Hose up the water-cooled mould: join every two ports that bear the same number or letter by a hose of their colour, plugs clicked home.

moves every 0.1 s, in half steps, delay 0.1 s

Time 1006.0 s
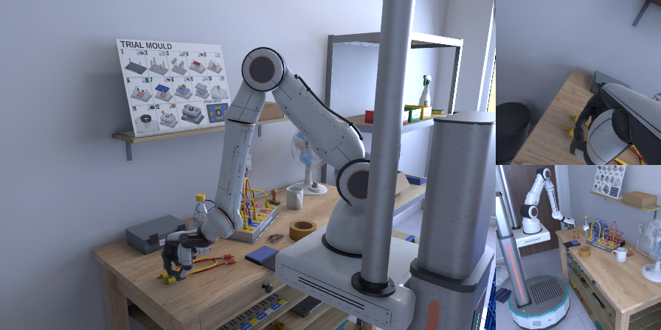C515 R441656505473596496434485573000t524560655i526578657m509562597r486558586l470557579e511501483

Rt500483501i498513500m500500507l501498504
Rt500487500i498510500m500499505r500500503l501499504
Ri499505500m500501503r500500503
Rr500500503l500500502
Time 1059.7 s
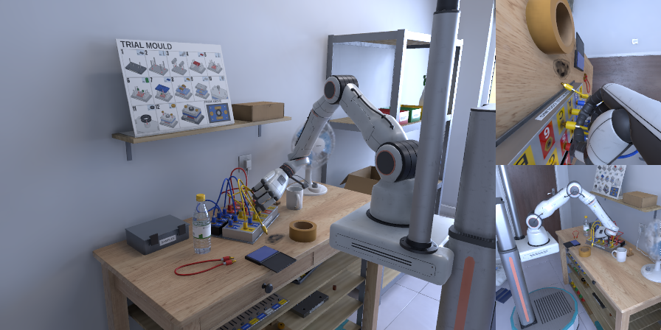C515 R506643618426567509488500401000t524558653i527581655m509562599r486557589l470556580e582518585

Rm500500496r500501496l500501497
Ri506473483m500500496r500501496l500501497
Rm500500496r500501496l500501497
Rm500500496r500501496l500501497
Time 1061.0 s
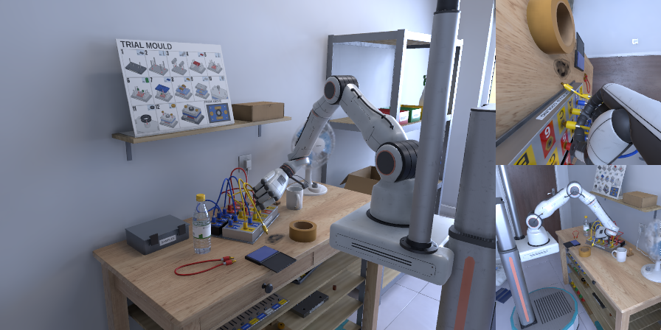C515 R506644619426567509488500401000t524558653i526580655m509564589r486561579l469559572e582518585

R511526508
R511532508
R510532506t505525484
Ri506473484
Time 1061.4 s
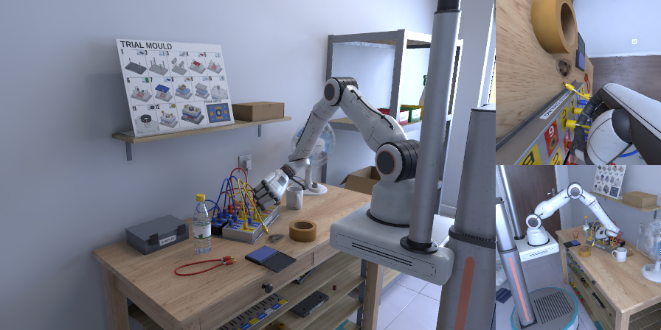C515 R506645619426566508488499401000t524560652i526581654m509564589r486561579l469559572e582520587

hold
hold
R508522502
R507514501
R504506500
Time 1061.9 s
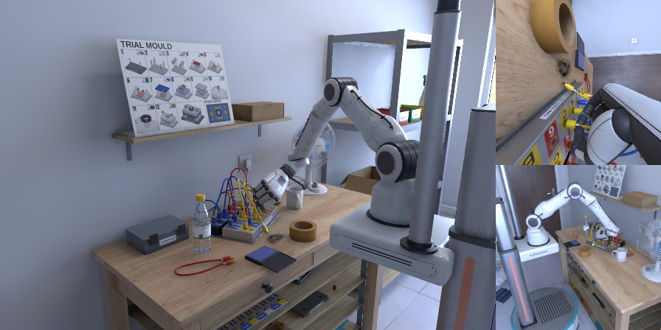C515 R506645619426567508488499401000t524560652i526581654m509564589r486561579l469559572e582520587

R503498501
R503494501
R504492503t505525484
Ri506473483
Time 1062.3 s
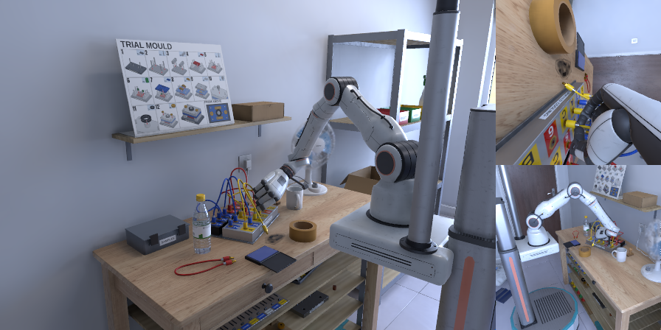C515 R506645619426567508488499401000t524560652i526580655m509564589r486561579l469559572e582519586

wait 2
Rt504522486i505476485m500500501r500499501l500500501
Rt502505496i502491494m500498507r500499502l501499502
Rt500486501i499508500m500501510r500499507l501498506
Rt500478503i498515501m500499513r500498508l501497507
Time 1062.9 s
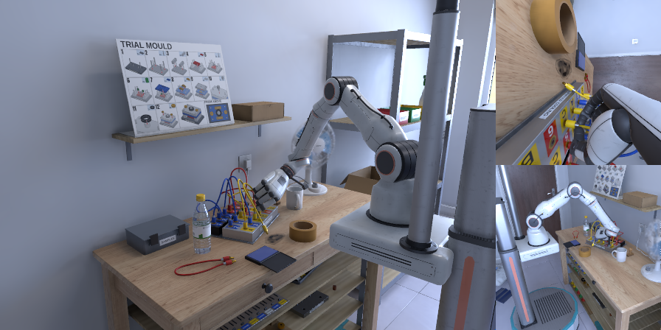C515 R506644619426566509488500401000t524559653i526580655m509563591r486560580l469559573e582519586

Rt499477504i498516502m500499511
R502498499t499489501m500498508r500499504
Rt500498499i500502500m500500506r500500503l500500502
Rt500502499i500499500r500500503l501500502
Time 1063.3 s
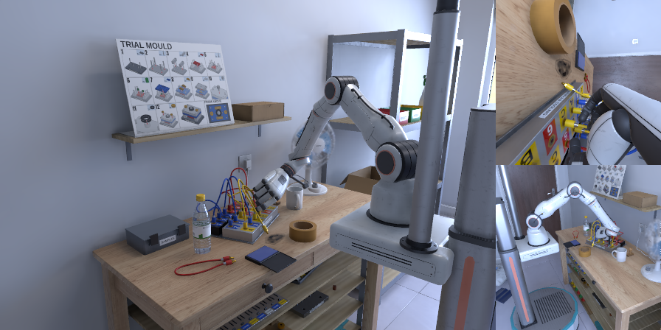C515 R506644620426567509488500401022t524536656i524597657m509561605r486558589l469556580e582519586

Ri500498500r500500503l501500502
Rr500499502l501500503
Rm499501501r500499502
Rm499501500
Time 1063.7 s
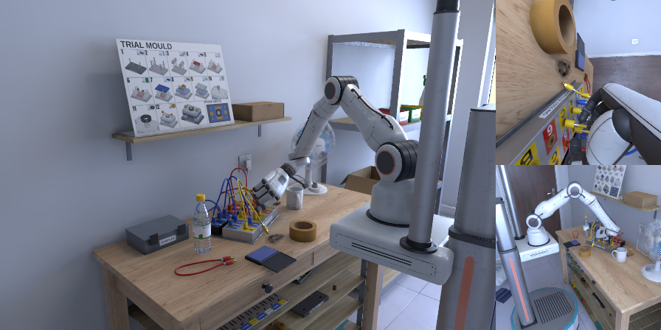C515 R506644620426567509488500401020t524538655i524596657m509562608r486558592l470556583e582519586

R504498498
R510492497m500500499
R519486497
R523482496
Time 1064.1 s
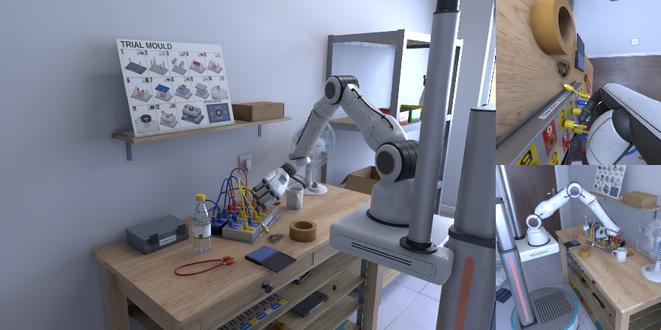C515 R507643620426567509488500401019t524538655i524596657m508562607r486557594l470556584e583518586

R530474497m500500499
R537466496
R544452496
R553438496
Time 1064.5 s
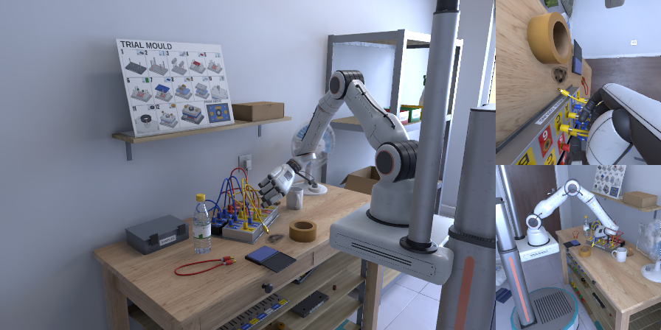C515 R515637619426567509488500401019t524538655i524595657m508562606r486557594l470556584e588511582

R554428495
R554422495
R551422497
R545426498
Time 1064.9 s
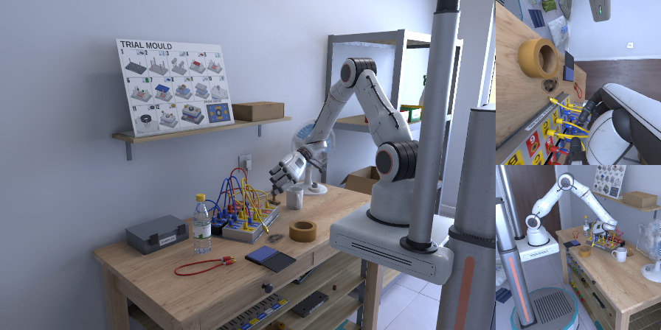C515 R525623618426567509488500401019t524538655i524595657m508562606r486557594l470556584e595502576

R531448499
R513476499
R502494499
hold
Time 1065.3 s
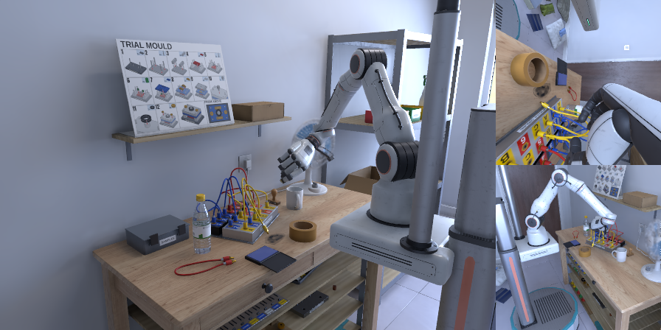C515 R532612618426567509488500401019t524538655i524595657m508562606r486557594l470556584e599496571

hold
R482520485497506495500t500501499i500498499
R464540467497512490500t501506498i501494498m500500497r500500498l500500498
R456552453497516486500t500502499i500498499m500500499r499500500l500499500
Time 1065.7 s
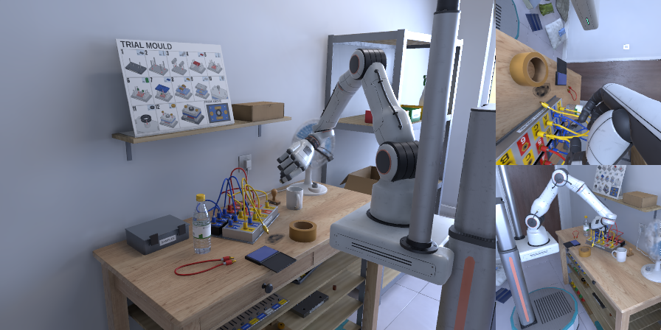C515 R531613617427568509486499401019t524538655i524595656m508562606r486557594l470556584e598497571

R459556450496518484500t501506498i501494498m500500497r500500498l500500498
R465562444497516481500t500498501i500502501m500500502r500500501l500500501
R473562442498516480500
R483558443501516481500
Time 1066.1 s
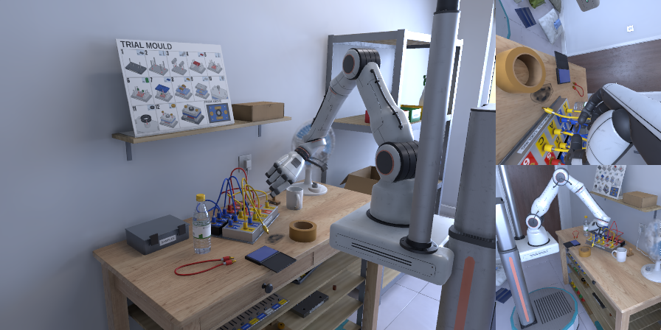C515 R522627607438577515475499403012t525543653i525590655m509562603r486557592l469556583e592496568

R492554448501514481500r500500501
R499546453500510484500
R503536460501508486500l501500500
R505528468500506488500i499500500
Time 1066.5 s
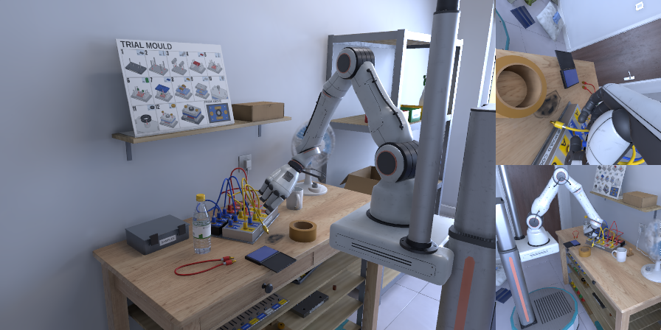C515 R519640597451584522465503406017t524540654i525594656m508562605r486557594l469556584e587496565

R505520477501504493500
R505510488502502495500
hold
R502498499500500500500
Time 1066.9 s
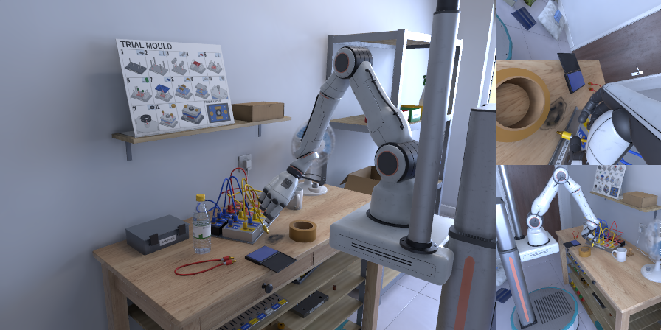C515 R521645592458587524462507408017t524540654i524594656m509562605r486557594l470556584e585495563

R500498500
R500502500
R493516504
R486532508
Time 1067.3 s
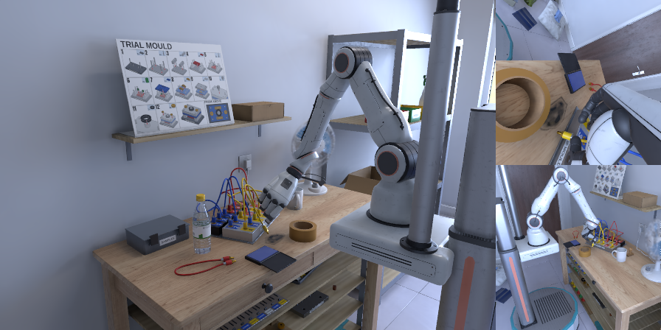C515 R520645592458587524462507408017t524540654i524594656m509562605r486557594l470556584e584496563

R482540508
R480536509
R482528510
R486520508
